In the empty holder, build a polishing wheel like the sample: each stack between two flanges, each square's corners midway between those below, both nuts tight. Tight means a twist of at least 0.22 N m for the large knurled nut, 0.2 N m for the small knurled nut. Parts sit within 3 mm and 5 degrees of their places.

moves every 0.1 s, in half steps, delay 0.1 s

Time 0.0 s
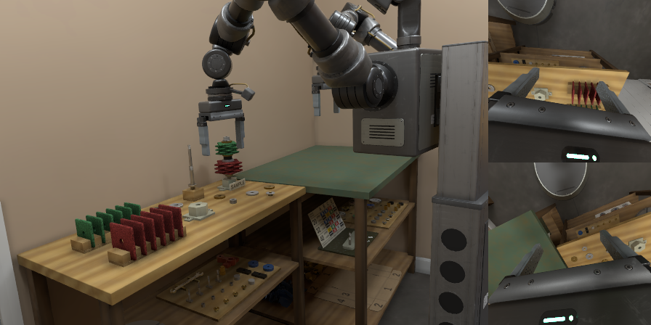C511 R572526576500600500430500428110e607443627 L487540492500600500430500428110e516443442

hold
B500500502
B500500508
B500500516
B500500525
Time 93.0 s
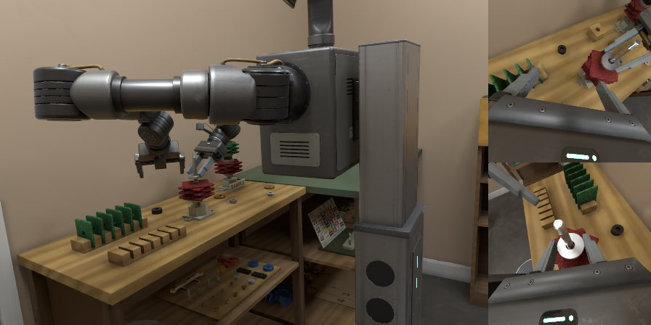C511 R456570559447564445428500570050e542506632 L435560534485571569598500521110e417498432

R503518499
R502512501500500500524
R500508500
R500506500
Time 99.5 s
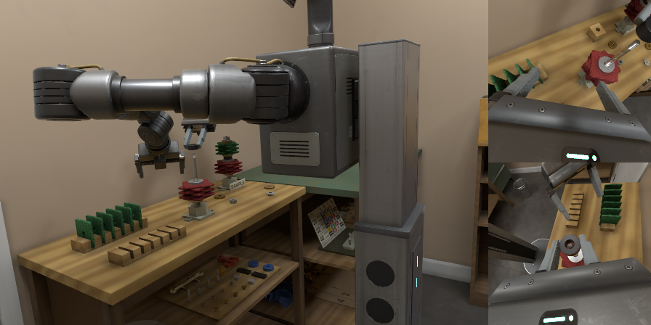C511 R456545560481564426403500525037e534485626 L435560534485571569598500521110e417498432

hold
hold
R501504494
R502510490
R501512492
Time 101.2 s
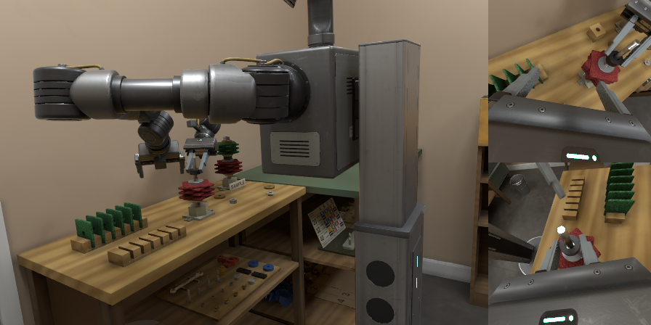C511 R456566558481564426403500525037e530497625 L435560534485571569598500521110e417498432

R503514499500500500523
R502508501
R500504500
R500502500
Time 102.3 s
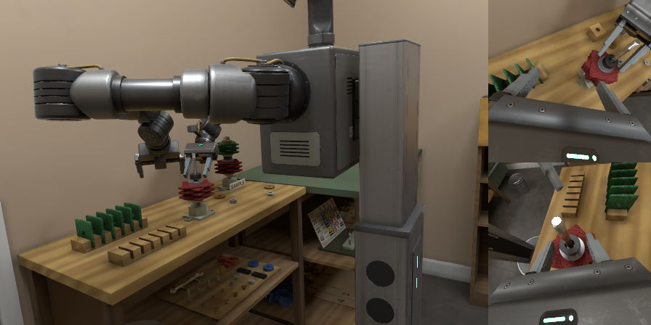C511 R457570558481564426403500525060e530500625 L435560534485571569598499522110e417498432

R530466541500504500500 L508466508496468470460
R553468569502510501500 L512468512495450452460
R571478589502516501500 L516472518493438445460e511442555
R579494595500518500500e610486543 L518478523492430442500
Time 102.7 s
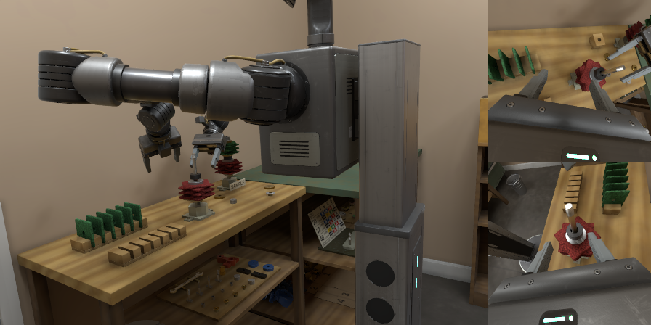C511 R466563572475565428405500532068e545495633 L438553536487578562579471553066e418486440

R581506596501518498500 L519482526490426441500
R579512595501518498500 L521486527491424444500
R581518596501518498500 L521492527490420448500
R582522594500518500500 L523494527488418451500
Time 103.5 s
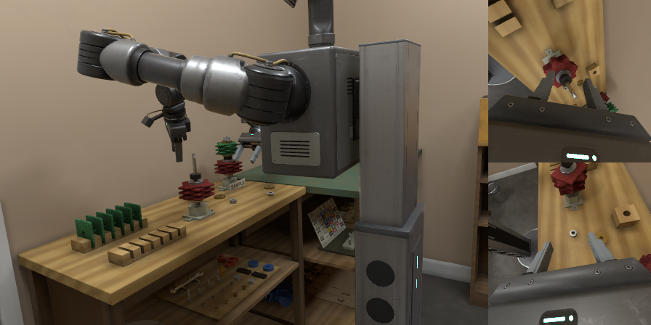C511 R499570611457565437417500556068e586497641 L447550548491593537460463584055e425477467

R578546588500518500500 L522510529486412466500e540470563
R575552584500518500500 L523512527487410470500e540480563
R565558576498516499500 L521516527485410474500e543482562
R552562562498512499500 L520520524484410476500e541494561
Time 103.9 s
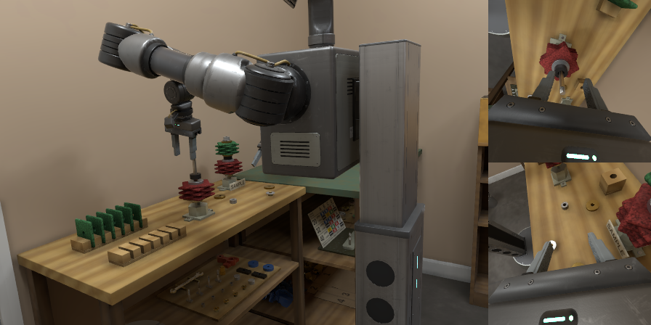C511 R516581630449565443425500566068e601502639 L452552554495597523410485542055e433472481

R531554535500506500500 L517524521485408480500e543500562
R510540511 L516526518483410484500e541508557
R502526501 L515528515483414488500e542508555
R500516500 L512532512486422492500e532520547
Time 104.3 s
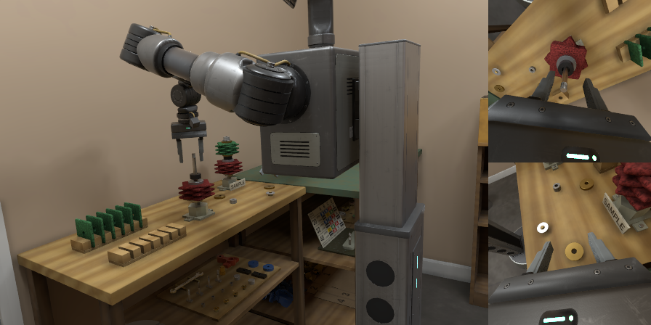C511 R522592637447564444428500569068e601507639 L456559559499600506405501469055e444473497

L508532508489444495500e519526532
L504532502493466497500
L500522500498484499500
L500514500
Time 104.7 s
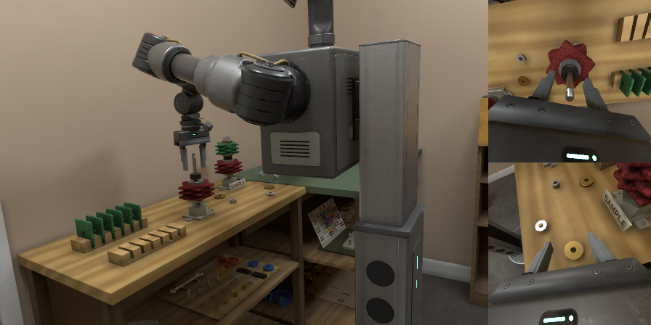C511 R522593637447564445428500569068e601507639 L457564560500600500418500443055e447477501

L502506501
hold
hold
hold
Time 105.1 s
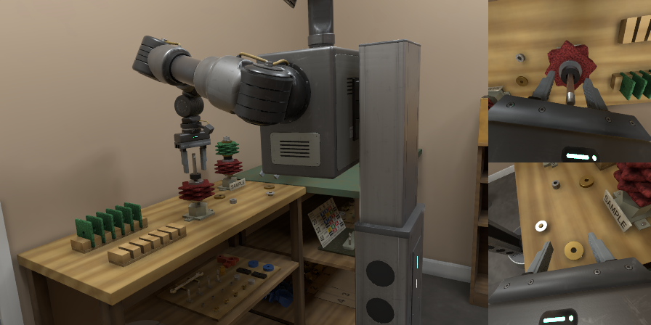C511 R522592637447564445428500569068e601507639 L457566560500600500419500442055e447479502

L499514497
L499526497500500500492
L501524498
L501516498500500500477
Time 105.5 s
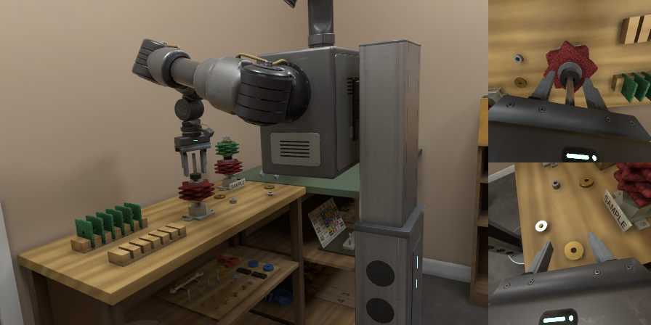C511 R521592637447564445428500569068e601507639 L457569560500600500419500442048e446481502

hold
L501504498
L500504500
L500504500498508499500
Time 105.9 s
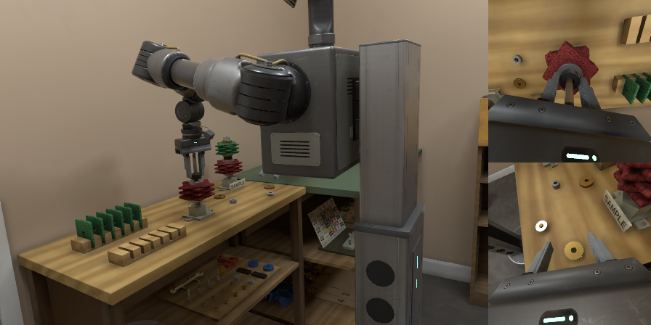C511 R522592637447564445428500569068e601507639 L457570560500600501419500442038e446482502

L500504500500548500500
L500504500500592500500
L500504500500614500500e515472504
L500504500500618500500
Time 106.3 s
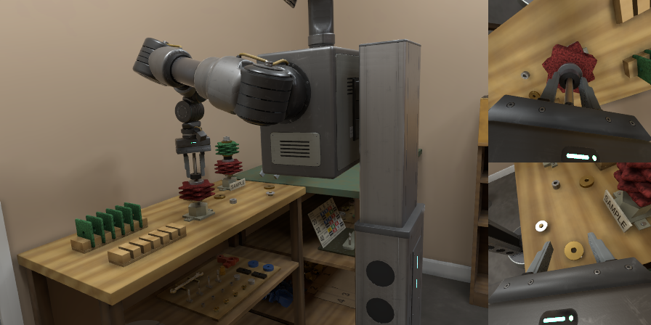C511 R522592637447564445428500569068e601507639 L457570560500600500401500483038e447480503

L500504500500620500500
L500504500499618502500e521472507
L500504500500620500500
L501504498500618500500e510486502
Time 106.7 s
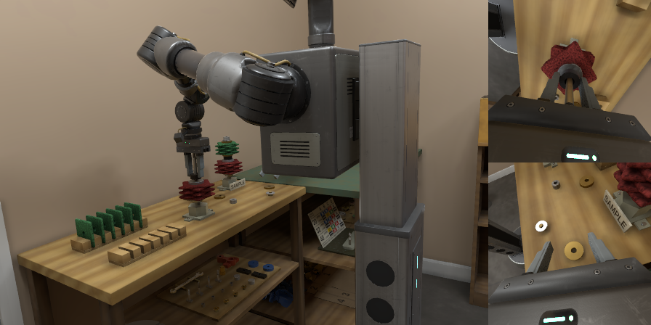C511 R522592637447564445428500569068e601507639 L457570560500600500432501574038e452472504

L500504500502616501500e502498501
L500504500500618500500e502500501
L500504500500618500500e502500501
L500504500500620500500e498502499
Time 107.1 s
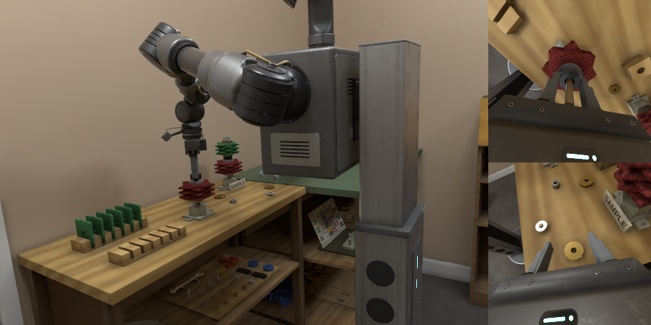C511 R521592637447564445428500569068e601507639 L457570560500600500512500599038e453471504

L502504501500620500500e498502499
L500504500501618498500e498502499
L500504500501618498500e496502498
L502504501501618498500e494504498
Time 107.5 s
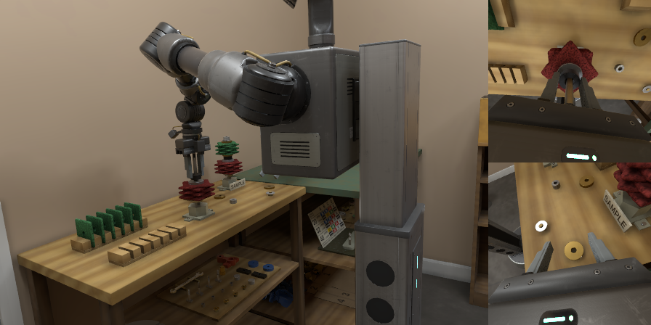C511 R521592637447564445428500569068e601507639 L457570560500600499578501563038e453471504

L502504501501618498500e496504498
L503504499501618498500e500500500
L501504498501618498500e498502499
L501504498501618498500e494504498
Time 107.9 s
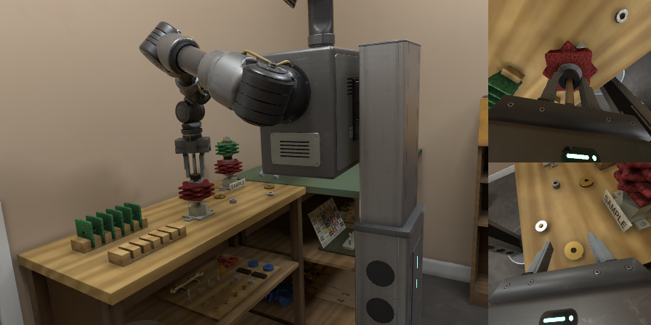C511 R521592637447564445428500569068e601507639 L457571560499600500595501470038e453471504

L501504498501620498500e496506500
L503504499500620500500e499502502
L503504499500618500500e499504502
L500504500498620499500
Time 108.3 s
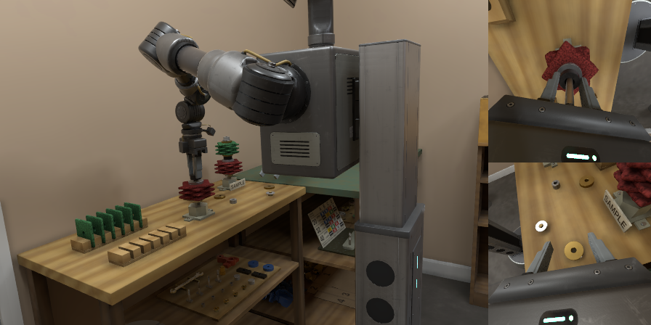C511 R521592637447564445428500569068e601507639 L457571560499600500547501412038e452471504

L500504500498618499500
L501504498500610500500
L501504498500568500500
L500504500500526500500
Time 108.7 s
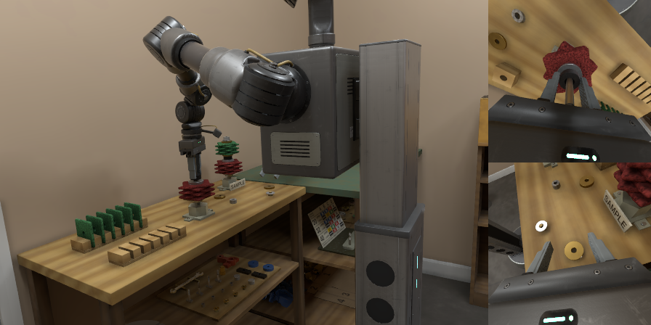C511 R522592637447564445428500569068e601507639 L457571560500600500467500406038e456467505

hold
hold
L500504500500502500510
hold
L500504500500500500500
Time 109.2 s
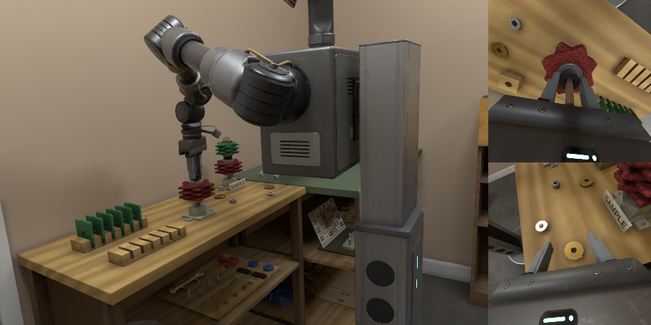C511 R522592637447564445428500569068e601507639 L457571560500600500464500407038e456467505

L500502500
L500498500500492500500
L501498498500452500500
L500500500500408500500
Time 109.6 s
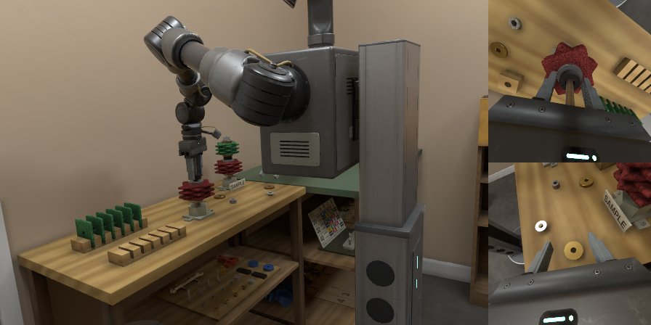C511 R521592637447564445428500569068e601507639 L457571560500600500466500406048e456467505

L500500500500386500500
L498500499500382500500
L498500499500384500500
L501500498500382500500
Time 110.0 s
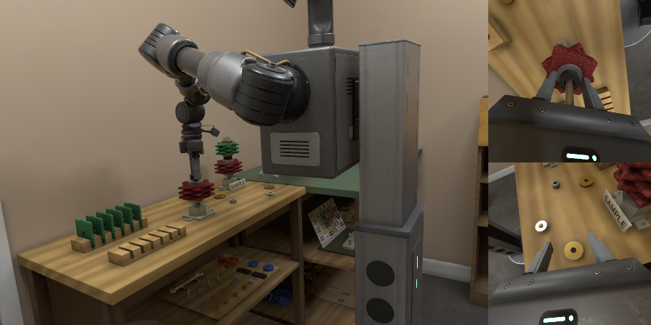C511 R521592637447564445428500569068e601507639 L457571560500600500551500414048e450474504

L501500498500382500500
L500500500500384500500
L500500500500386500500
L500500500500382500500e494516499
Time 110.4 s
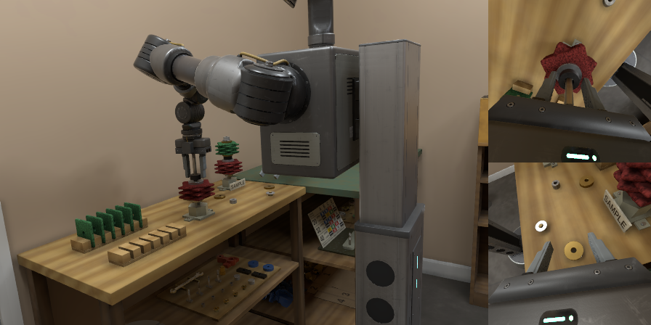C511 R521592637447564445428500569068e601507639 L457571560500600500596500473048e448479503

L500500500500384500500
L501498498500382500500e501502503
L501498498500382500500e504492502
L500500500500384500500e502496501
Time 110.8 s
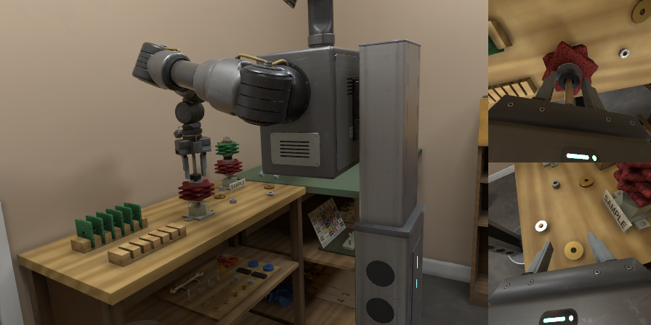C511 R521592637447564445428500569068e601507639 L457571560500600500575500566048e446481502

L500500500500384500500e500500500
L500500500500382500500e503500503
L500498500500384500500e502498501
L500498500500382500500e502498501
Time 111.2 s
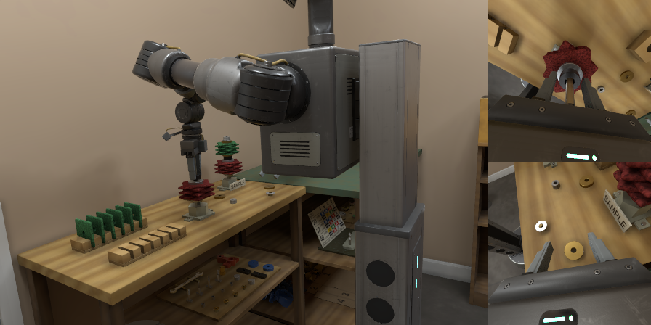C511 R521592637447564445428500569068e601507639 L457571560500600500497500600048e447481503

L501498498500384500500e498502499
L501500498500382500500e498502499
L500500500500382500500e502498501
L500500500500384500500e502500501
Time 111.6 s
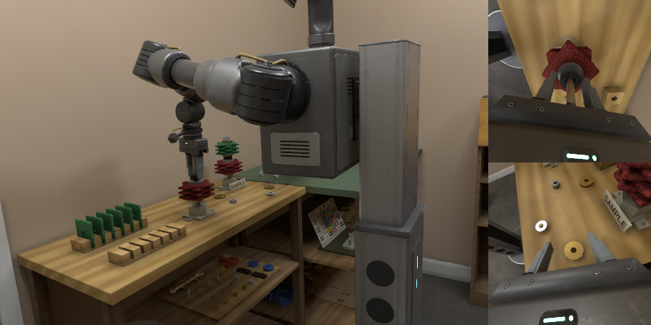C511 R521592637447564445428500569068e601507639 L457571560500600500422500562048e447481503

L500500500500382500500e500500500
L500500500500384500500e498504499
L500500500500382500500e500500500
L499500497500392500485
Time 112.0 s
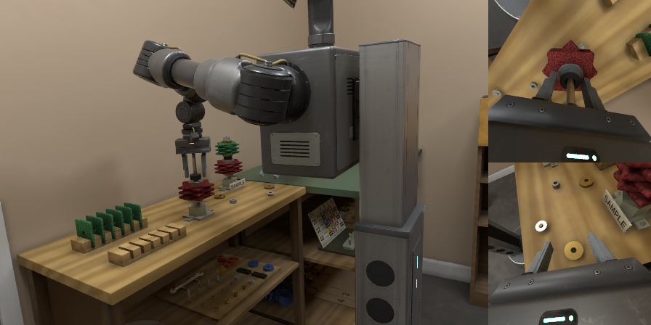C511 R521592637447564445428500569068e601507639 L457571560500600500402500479048e447482503

L499498497500432500500
hold
L500500500
L500500500500508500500
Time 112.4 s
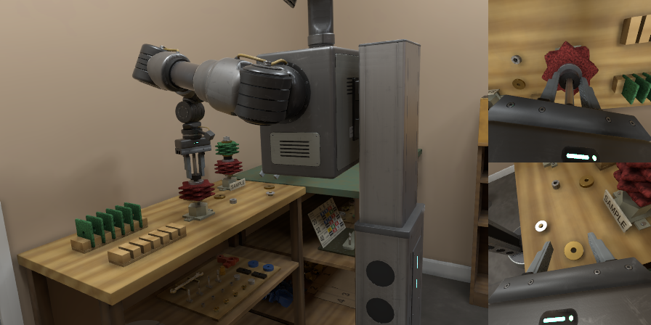C511 R521592637447564445428500569068e601507639 L457571560500600500419500442038e446483503

L500500500500548500500e506484501
L500500500500592500500
L502500501500614500500
L502500501500616500500e514468502
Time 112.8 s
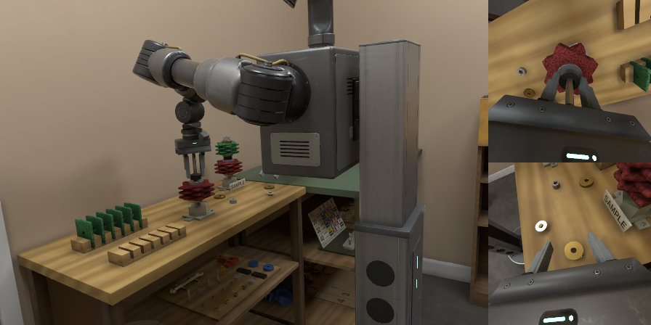C511 R521592637447564445428500569068e601507639 L457571560500600500401500484038e448479503

L502500501500616500500
L502500501500618500500
L502500501500618500500e518472503
L502500501500618500500
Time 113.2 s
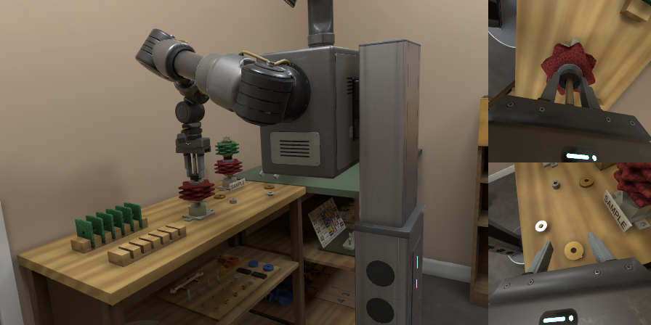C511 R521592637447564445428500569068e601507639 L457571560500600500418500557038e450474503

L502500501500616500500e508488501
L503500499500618500500e500500500
L503500499501618498500e496504498
L503500499501618498500e496504498
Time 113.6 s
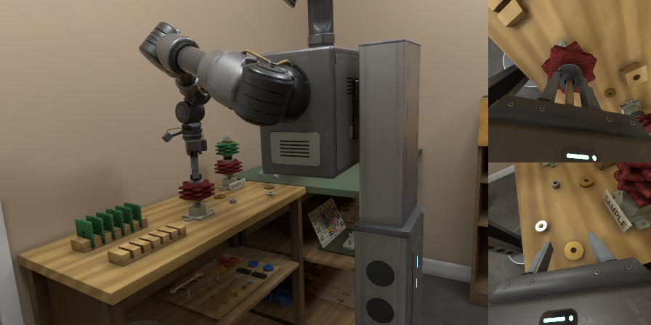C511 R521592637447564445428500569068e601507639 L457571560500600500502500600038e452471504

L503500499500616500500e498502499
L500500500500616500500e498502499
L500500500500618500500e498502499
L500500500501618498500e499498497
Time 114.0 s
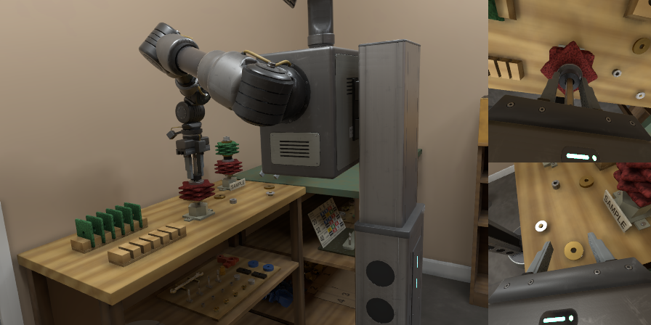C511 R521592637447564445428500569068e601507639 L457571560500600500571501570038e452472504

L500500500501616498500e501496498
L503500499501616498500e498500499
L503500499500616500500e496502498
L503500499501618498500e496504498
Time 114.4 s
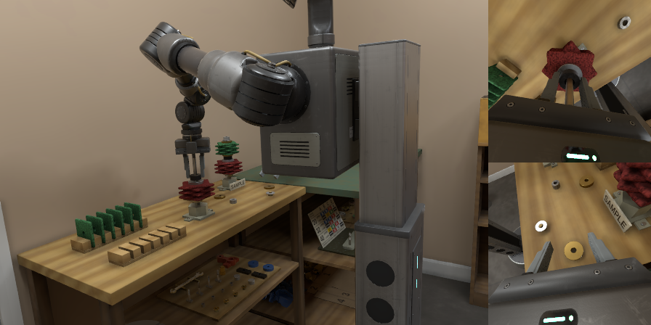C511 R521592637447564445428500569068e601507639 L457571560500600500600500491038e453471504

L501500498501616498500e496502498
L501500498501618498500e496502498
L500500500500618500500e500500500
L500500500500618500500e504498502
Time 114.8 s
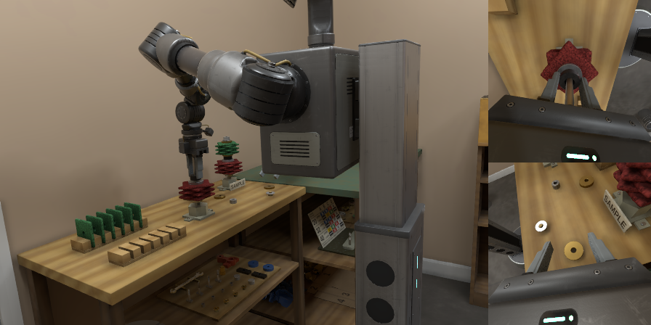C511 R521592637447564445428500569068e601507639 L457571560500600500547500412038e452471504

L500500500500616500500
L500500500500608500500
L500500500500568500500
hold
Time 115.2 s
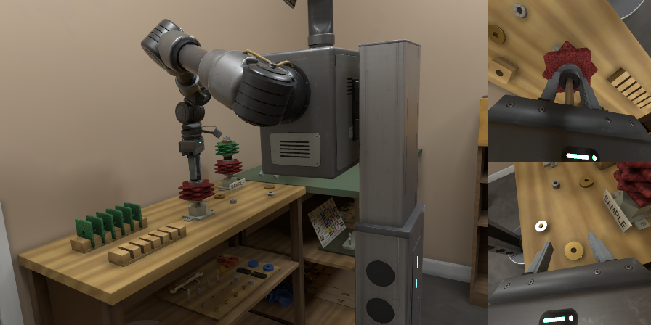C511 R521592637447564445428500569068e601507639 L457571560500600500468500405037e455468505

L500500500500504500500
hold
hold
L500500500500500500510
hold
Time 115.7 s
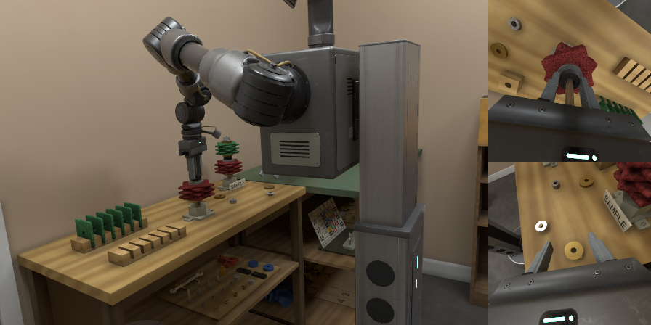C511 R521592637447564445428500569068e601507639 L457571560500600500464500407037e455468505

hold
hold
L500500500500490500500
L500500500500450500500
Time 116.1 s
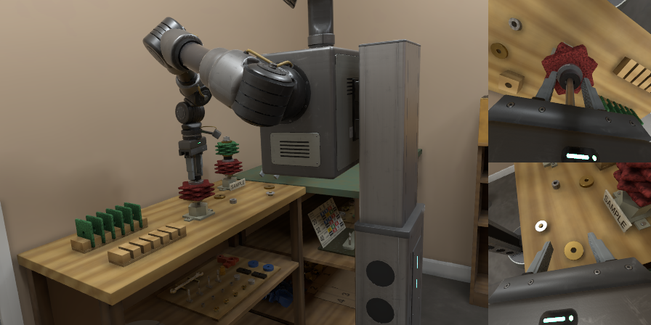C511 R521592637447564445428500569068e601507639 L457571560500600500467500406047e455468505

L500500500500408500500
L501500498500388500500
L499498497500384500500
L499498497500384500500
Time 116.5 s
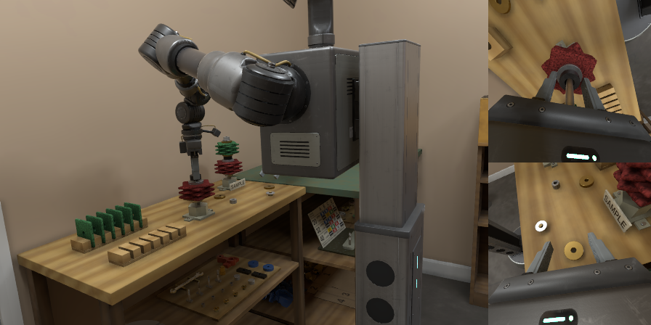C511 R521592637447564445428500569068e601507639 L457571560500600500541500409047e451474503

L500500500500384500500
L500500500500384500500
L500500500500384500500
L500500500500382500500
